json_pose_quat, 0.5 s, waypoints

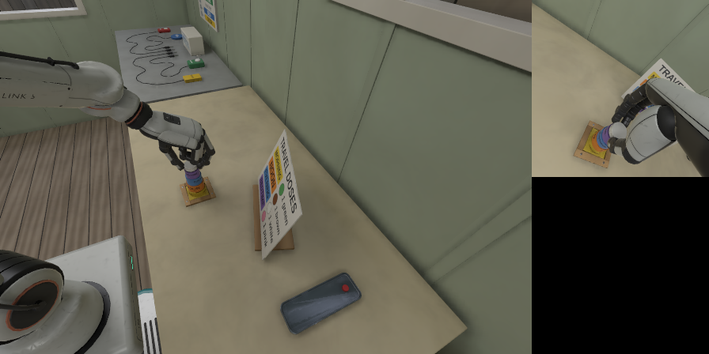R 410 267 131, 0 2 -100, 99 -11 0, 29, tips 21 40 177, 33 88 178, 8 92 178, -15 61 79, -31 60 72. Base. Camera 368 -295 625, 32 61 -72, 90 -44 4
{"arm": {"position": [0.410, 0.267, 0.131], "rotation": [0.005, -0.744, -0.668, -0.007], "gripper": 0.029, "thumb": [0.021, 0.040, 0.177], "index": [0.033, 0.088, 0.178], "middle": [0.008, 0.092, 0.178], "ring": [-0.015, 0.061, 0.079], "little": [-0.031, 0.060, 0.072]}, "base": [0.000, 0.000, 0.000]}

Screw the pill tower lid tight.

{"arm": {"position": [0.412, 0.266, 0.129], "rotation": [0.000, -0.972, -0.234, -0.002], "gripper": 0.014, "thumb": [0.023, 0.056, 0.173], "index": [0.032, 0.080, 0.176], "middle": [0.009, 0.084, 0.175], "ring": [-0.015, 0.062, 0.079], "little": [-0.031, 0.060, 0.073]}}
